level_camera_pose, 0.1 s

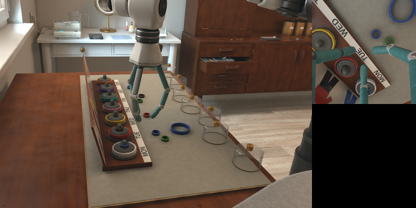R -15 358 750, -1 100 0, 61 0 -79, 37, tips 0 -25 199, 22 12 199, -22 12 200. Base. Camera 438, 2 40 92, 100 -6 0
R496589438499600500561500421037t500500500i500500500m500500500 B500500500

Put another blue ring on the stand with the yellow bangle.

R505593442500600500557500418038
